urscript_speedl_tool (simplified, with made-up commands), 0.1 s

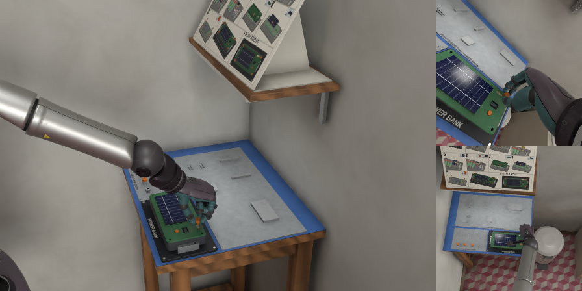R -46 703 967, 4 100 2, 88 -4 47, 6, tips 15 34 124, 24 56 125, 6 56 125, -10 42 59, -22 41 53. Base. Camera 771, 0 47 89, 100 0 0

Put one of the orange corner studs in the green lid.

speedl(in_tool([-0.009, 0.006, 0.000, 0.00, 0.00, 0.00]), a=5)
rq_move(255)
set_thumb([0.000, 0.000, 0.000])
set_index([0.000, 0.000, 0.000])
set_middle([0.000, 0.000, 0.000])
set_ring([0.000, 0.000, 0.000])
set_little([0.000, 0.000, 0.000])
set_base([0.000, 0.000, 0.00])
